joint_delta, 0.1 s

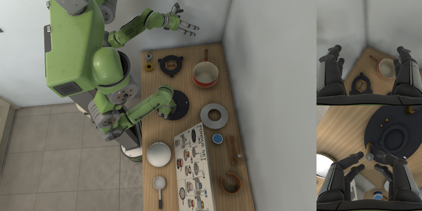R joints -17 -40 16 124 137 124 114, 236 -149 863, 0 0 -100, 77 64 0, 25, tips 18 -20 146, 18 21 147, -18 20 146, -18 -20 147. L joints -16 -64 74 115 127 90 -90, 457 200 1163, 79 21 -58, 26 -96 0, 126, tips 18 74 147, 18 -74 147, -18 -74 147, -18 74 147. Torso joints 811. Base. Camera 202 -607 2040, -1 40 -91, 96 -24 -11

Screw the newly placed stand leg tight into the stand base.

R483499530475495508223500t500500500i500500500m500500500r500500500 Li500500500 B500500500
